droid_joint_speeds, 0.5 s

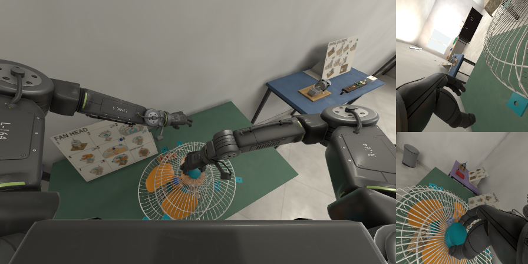R joints 78 36 -106 130 62 -43 7, 301 15 284, 2 0 -100, -7 100 0, 43, tips 12 10 105, 20 65 105, 5 65 106, -8 35 48, -18 34 43. L joints 102 33 -140 102 -47 -8 119, 534 72 270, 37 -11 -92, -22 95 -20, 46, tips 13 -10 104, 20 -68 105, 5 -69 105, -8 -34 55, -18 -33 50. Torso joints 869. Base. Head 0 54. Camera 128 0 789, 58 0 -81, 0 -100 0

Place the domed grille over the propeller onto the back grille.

[-0.16, -0.42, -0.02, -0.29, -0.30, -0.07, 0.19, 0.65, 0.000, 0.000, 0.000, 0.000, 0.000, 0.000, 0.000, 0.000, 0.000, 0.000, 0.000, 0.000, -0.001, 0.003, -0.003, 0.01, -0.01, -0.01, 0.00, 0.01, 0.00, 0.00, 0.43, 0.000, 0.000, 0.000, 0.000, 0.000, 0.000, 0.000, 0.000, 0.000, 0.000, 0.000, 0.000, 0.000, 0.000, 0.000, -0.001, 0.000, 0.000, 0.000, 0.00, 0.00]
